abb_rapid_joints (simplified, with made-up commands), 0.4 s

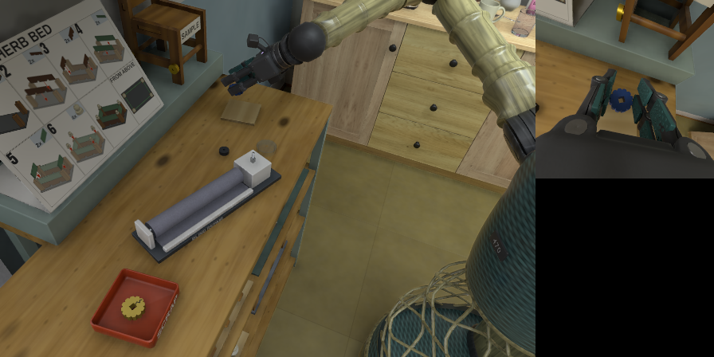R joints 140 68 43 120 56 65 78, 764 -449 107, 72 -25 -65, -33 -94 0, 38. Torso joints 468. Camera 710 479 686, -4 -70 -71, -100 -1 8
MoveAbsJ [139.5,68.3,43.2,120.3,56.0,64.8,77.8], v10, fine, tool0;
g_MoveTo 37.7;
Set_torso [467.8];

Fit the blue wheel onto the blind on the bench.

MoveAbsJ [141.4,66.7,45.3,124.7,61.4,58.5,69.7], v300, fine, tool0;
g_MoveTo 32.2;
